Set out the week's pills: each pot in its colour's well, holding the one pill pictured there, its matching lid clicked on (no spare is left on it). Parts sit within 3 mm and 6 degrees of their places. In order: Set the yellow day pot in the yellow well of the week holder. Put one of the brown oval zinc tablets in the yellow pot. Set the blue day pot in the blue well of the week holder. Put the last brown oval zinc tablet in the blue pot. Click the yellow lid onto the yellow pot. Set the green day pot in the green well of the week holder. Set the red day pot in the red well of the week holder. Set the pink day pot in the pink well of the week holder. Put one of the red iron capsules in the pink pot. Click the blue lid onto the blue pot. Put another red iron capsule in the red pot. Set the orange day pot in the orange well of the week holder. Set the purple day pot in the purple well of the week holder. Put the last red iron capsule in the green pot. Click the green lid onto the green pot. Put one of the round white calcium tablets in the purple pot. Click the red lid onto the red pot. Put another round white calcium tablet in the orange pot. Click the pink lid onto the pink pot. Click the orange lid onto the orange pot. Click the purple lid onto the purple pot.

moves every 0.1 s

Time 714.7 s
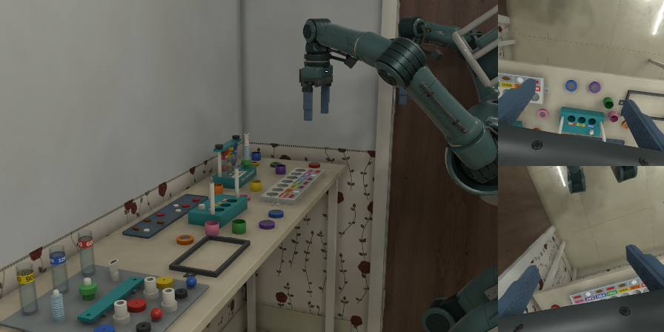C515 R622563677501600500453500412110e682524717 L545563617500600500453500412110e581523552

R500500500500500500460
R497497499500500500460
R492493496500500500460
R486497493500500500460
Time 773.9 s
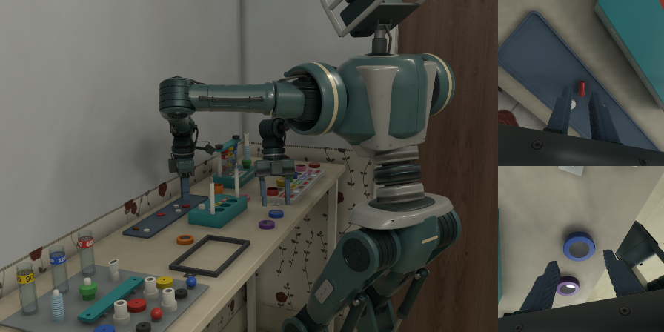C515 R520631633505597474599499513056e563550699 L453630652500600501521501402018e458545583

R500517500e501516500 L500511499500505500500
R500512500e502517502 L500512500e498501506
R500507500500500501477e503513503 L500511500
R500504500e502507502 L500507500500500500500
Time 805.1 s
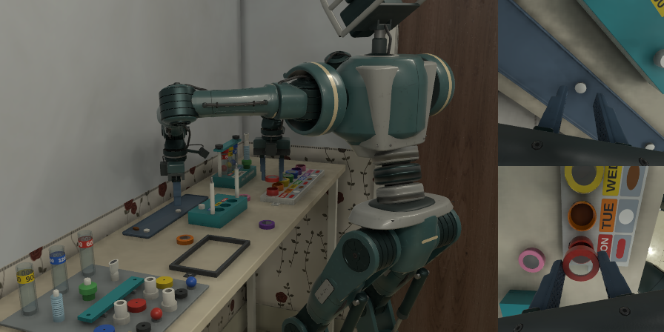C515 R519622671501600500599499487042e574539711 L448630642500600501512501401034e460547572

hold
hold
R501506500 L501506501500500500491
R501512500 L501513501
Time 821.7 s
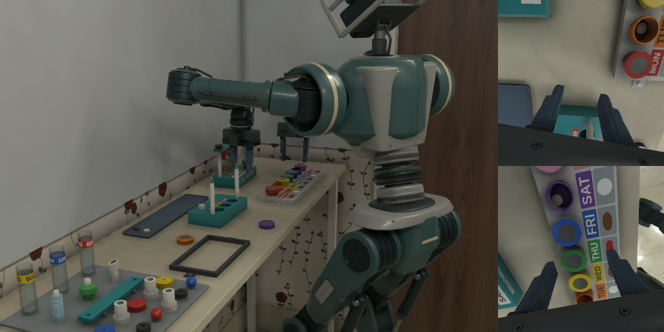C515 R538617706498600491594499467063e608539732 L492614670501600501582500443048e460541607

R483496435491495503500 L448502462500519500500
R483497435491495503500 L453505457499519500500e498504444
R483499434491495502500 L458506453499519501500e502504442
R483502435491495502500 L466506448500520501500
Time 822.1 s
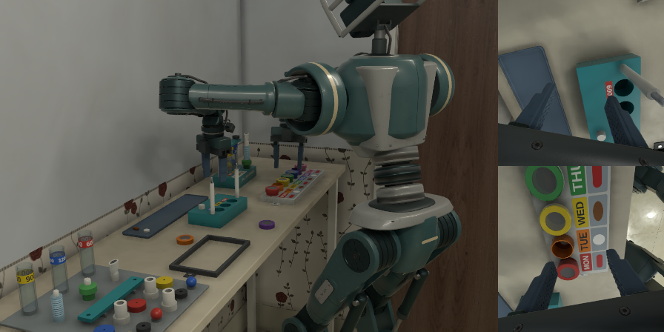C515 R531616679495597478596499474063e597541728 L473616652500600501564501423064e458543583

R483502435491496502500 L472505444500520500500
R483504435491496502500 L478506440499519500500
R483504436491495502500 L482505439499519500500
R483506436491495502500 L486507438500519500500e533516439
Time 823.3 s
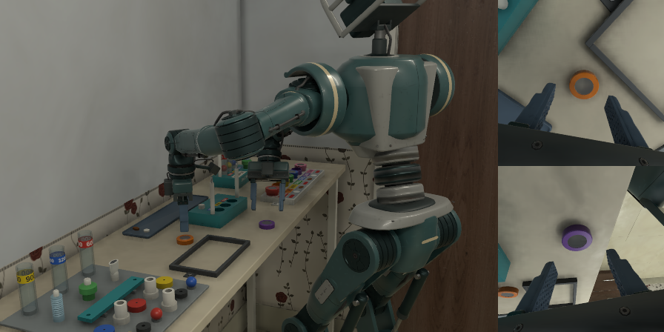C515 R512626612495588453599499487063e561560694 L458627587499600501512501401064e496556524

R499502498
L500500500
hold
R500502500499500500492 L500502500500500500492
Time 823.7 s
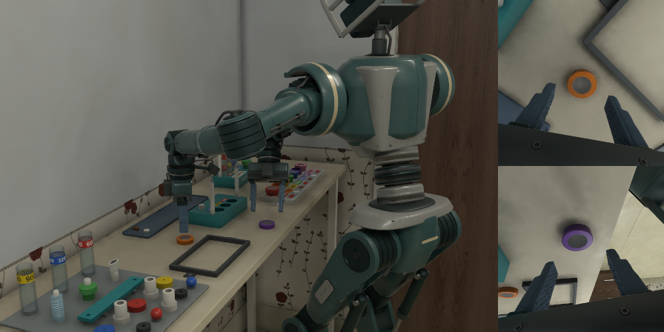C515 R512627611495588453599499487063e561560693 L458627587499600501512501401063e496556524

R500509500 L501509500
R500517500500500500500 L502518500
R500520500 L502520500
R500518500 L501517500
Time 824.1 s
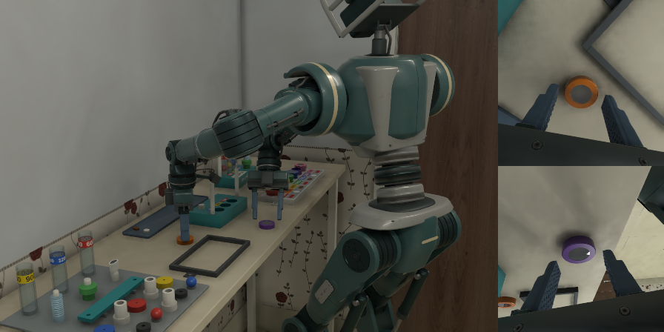C515 R512633611495588452599499487055e561564692 L459634587500600501512501401056e495555525

R500512500 L500512500
R500507500e501508499 L500507500e499503502
R500504500e502508500 L500503500
Re501504500 L500501500
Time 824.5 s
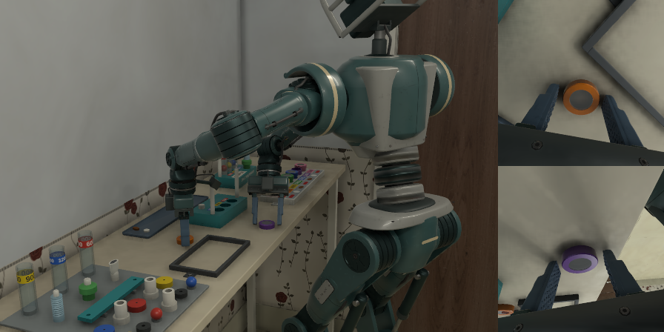C515 R512636611495588452599499487055e562567692 L459636587499600501512501401056e494556525

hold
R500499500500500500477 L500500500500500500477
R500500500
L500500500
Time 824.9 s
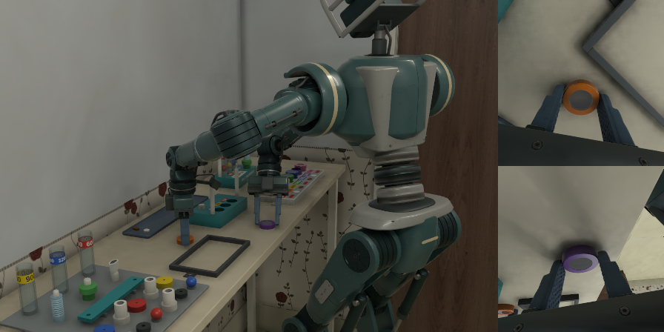C515 R512636611495588452599499487043e562567692 L459636587499600501512501401043e494555525

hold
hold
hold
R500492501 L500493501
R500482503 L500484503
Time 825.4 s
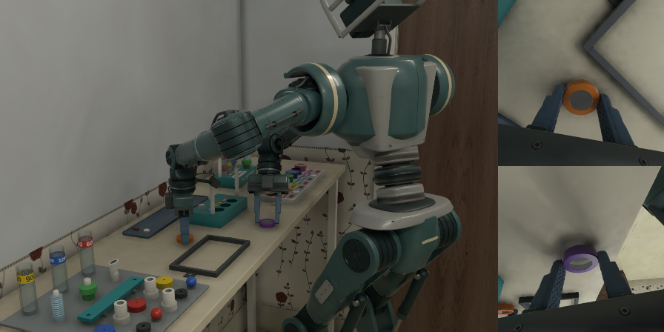C515 R512634612495588452599499487042e562567692 L459635587499600501512501401043e494555525

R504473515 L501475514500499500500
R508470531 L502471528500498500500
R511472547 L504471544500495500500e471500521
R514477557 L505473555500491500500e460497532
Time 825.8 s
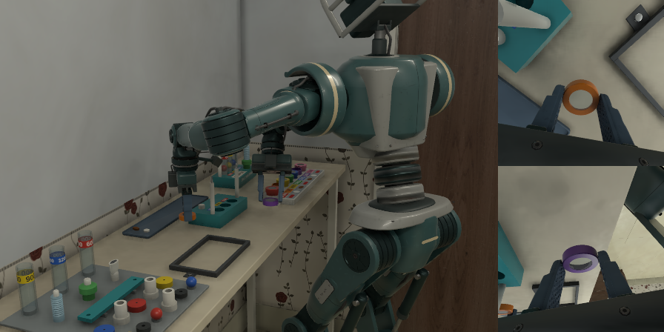C515 R516622626494588453599500487043e567560703 L460623601499600501518501402043e488555529

R515481561 L506478560500487500500e454491542
R516485563 L507484562500484500500
R516489564 L508490563500482500500
R516492564 L510493563501481500500
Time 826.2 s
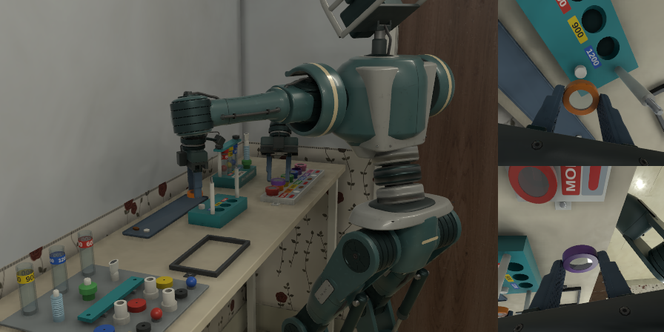C515 R523616652494588452599499487042e583556720 L463617626500600500540500408043e470550549

R516494564 L513497563501481500500
R516496564 L517499562501481500500e476484566
R516498564 L523499560501482500500
R515500564 L529498557501482500500
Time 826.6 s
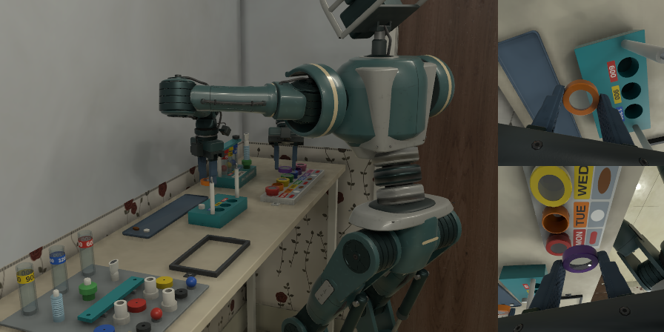C515 R530615679495588452599499487042e600555729 L472616652500600501563500422043e459543576

R516502564 L538499552501481500500
R516504564 L544501546500481500500
R516506565 L549502540500481500500
R516507564 L553503534501481500500e508498554
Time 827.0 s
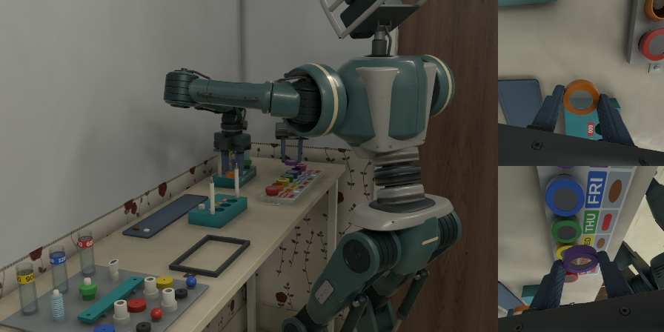C515 R537616706495587452599499487042e612556733 L491617670500600500581500442043e459542602

R515508560 L557505528501483500500e511499551
R514508554 L559507524501485499500e516501552
R510509540 L556509520500488499500
R506508525 L550508517500492499500
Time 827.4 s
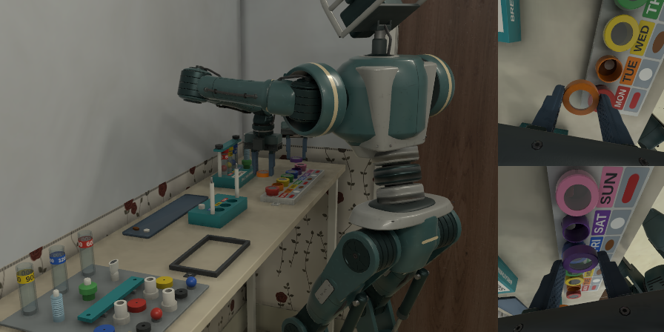C515 R542620726495587452599499487042e616557733 L515620679501600500591499459043e465542624

R502505510 L538506512500496500500
L524504507501498500500
R500500500 L511502502
hold
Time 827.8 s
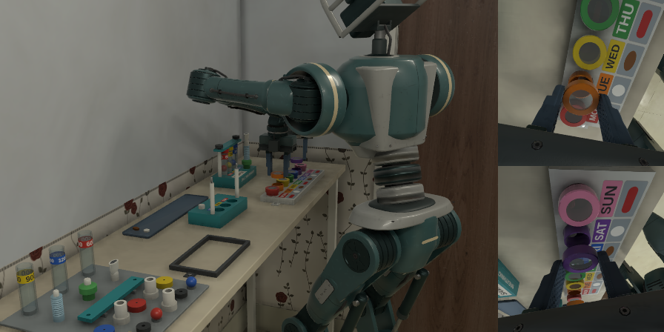C515 R543621727495588452599499487042e616558733 L524621681501600501592499461043e470544633

L500500500
hold
R500501500
R499506500 L499505501
R499512499 L499511501
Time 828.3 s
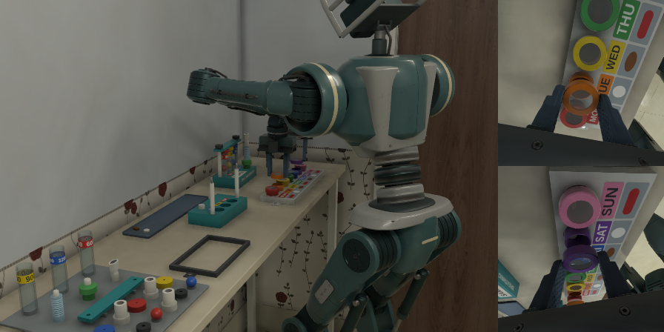C515 R543622727495588452599499487042e615558733 L524623682501600501592499461043e470544633

R500514499 L499514500
R500512500 L500512500
R500511500 L500511500
R500510500 L500510500
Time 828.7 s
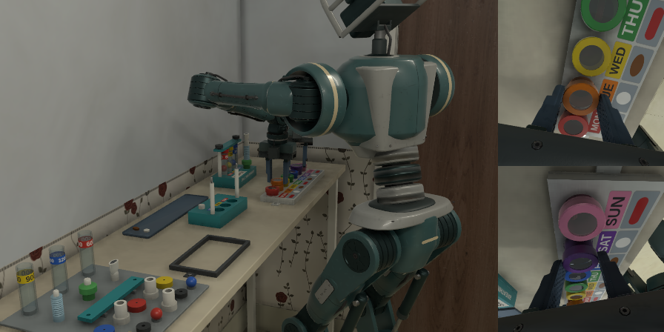C515 R543627727495588452599499487042e614561733 L524628682501600501592499461043e470547634

R500508500 L500508500
R500506500 L500507500
hold
L499505500
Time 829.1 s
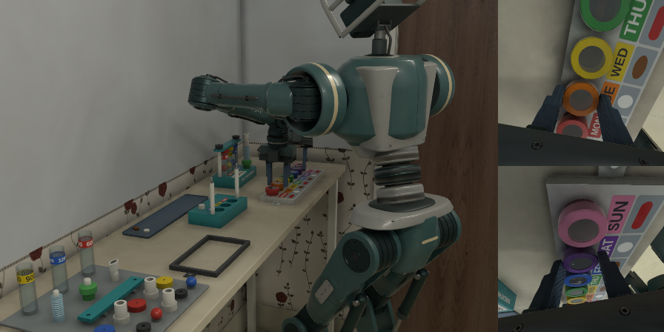C515 R543629727495587452599499487042e614562732 L524629682501600501592499461043e471549634

hold
hold
R500506500 L500506500
R500510500 L500510500
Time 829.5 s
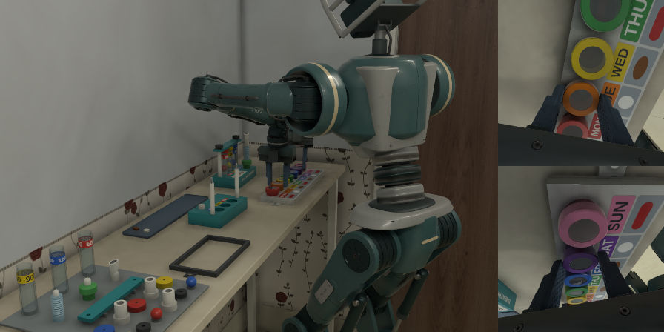C515 R543629727495587452599499487042e614562732 L524630682501600502592500461043e471549634

R500513500 L500512500
R500516500 L499514499
L499514500
R500514500 L499513500
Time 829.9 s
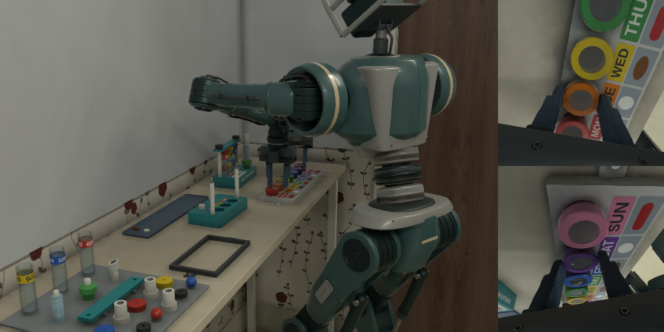C515 R543629727494587451599499487042e613562732 L524630682501600502592500461043e471549634

R500509500 L499508500
R500504500501500499511 L499503500499500499511
R500502500 L499501500
R499499500500500500500 L500499500
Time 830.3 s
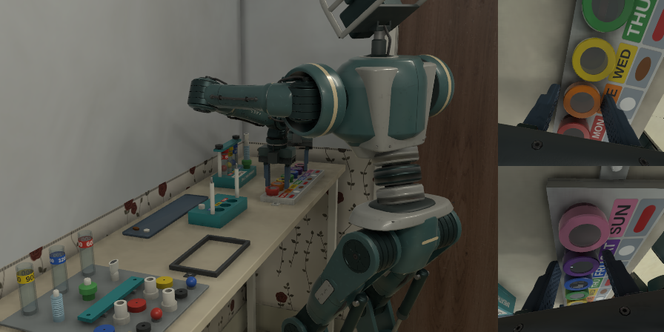C515 R543630727495587452599498487053e614563732 L524631682502600501592499461054e470550634

R500496500 L501496499
hold
hold
hold
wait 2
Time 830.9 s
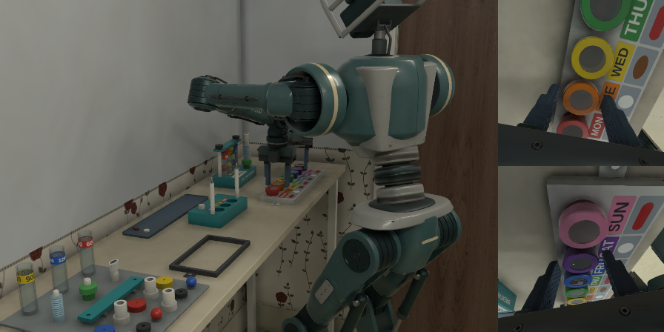C515 R543629727495587452599499487053e614562732 L524630682502600501592499461054e470549634

R500493500 L500491500
R500483501501500500500 L501480500e500486499
R499468504507500499500 L506463498e500476498
R498458509515500498500 L513451495499500500526
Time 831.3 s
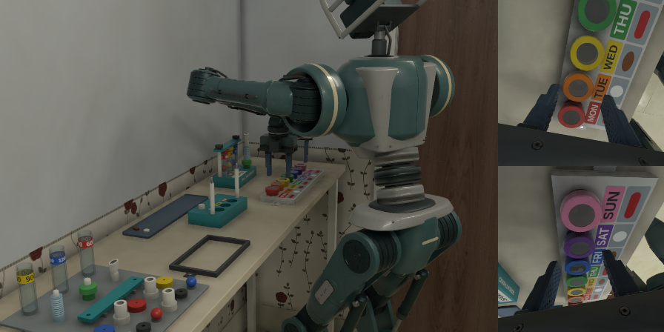C515 R542620728496591458599499487053e615558733 L525619681502600501592499461054e470544633

R496454515524500497500 L524448490
R495457521529500497526 L533455486
R493470526526500497500 L540473484
R491484527519500498500 L541489484
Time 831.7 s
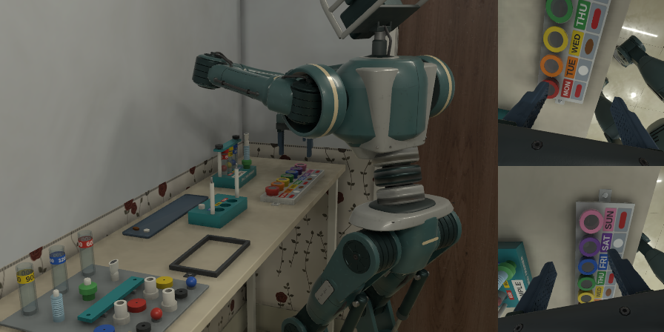C515 R540605737500600493599499487070e614543733 L539603675501600501592499461080e474534636

R493497521510500498500 L532501488
R495503513504500499500 L520506492
R498504506 L509506496
R499503502e498498500
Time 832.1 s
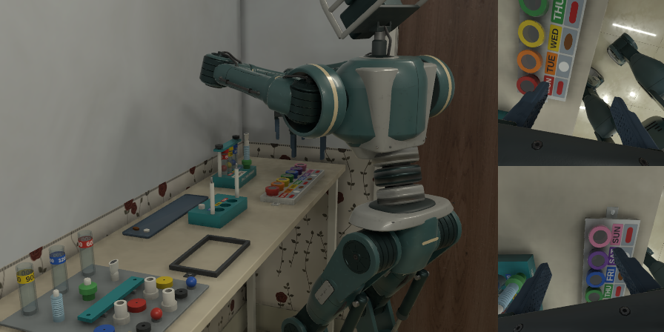C515 R538605742501600499599498487079e611542732 L546605672501600500592499461080e479534642

hold
L500500500
hold
hold
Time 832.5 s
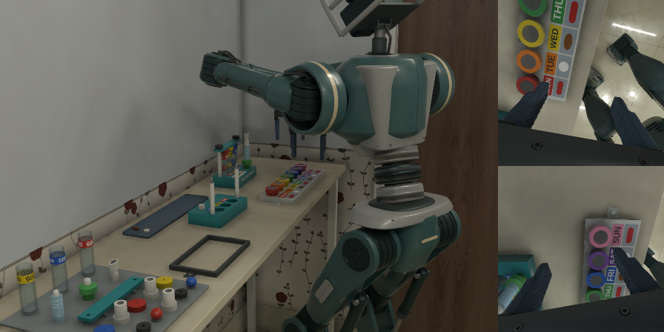C515 R538606742501600499599499487079e610541732 L546605672501600500592499461080e479533642

hold
hold
hold
hold
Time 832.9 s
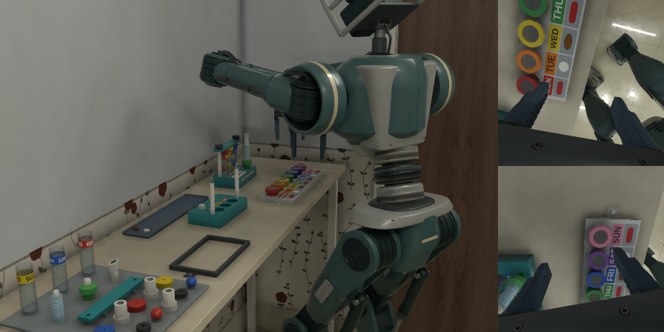C515 R538606742501600499599499487079e611541732 L546605672502600500592499461080e479533642

hold
hold
hold
hold
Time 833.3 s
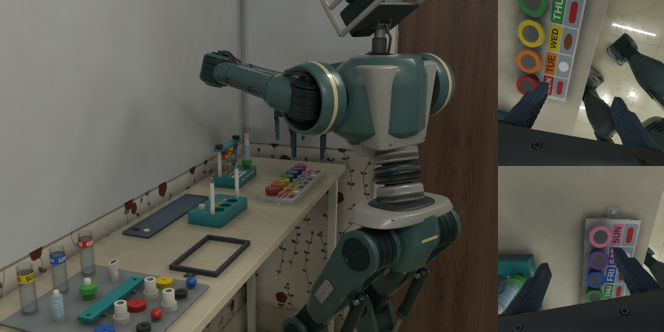C515 R538606742501600499599499487079e611541732 L546605672502600500592499461080e479533642

done
